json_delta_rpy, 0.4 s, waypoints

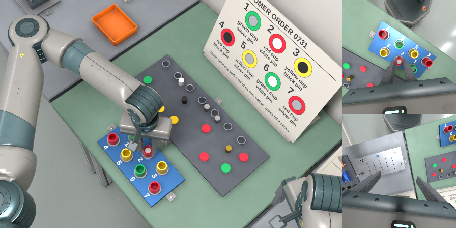R 662 38 216, 0 0 -100, 0 100 0, 128. L 421 392 50, 0 0 -100, -89 46 0, 29. Camera 323 -109 1267, 14 43 -89, 96 -30 1

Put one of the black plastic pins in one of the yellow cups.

{"right": {"position": {"x": -0.1, "y": 0.0, "z": 0.1}, "rotation": {"roll": 0.0, "pitch": -0.1, "yaw": 0.0}}, "left": {"position": {"x": 118.9, "y": 104.3, "z": 18.9}, "rotation": {"roll": 0.2, "pitch": 0.0, "yaw": 0.0}, "grip": 0.25}}
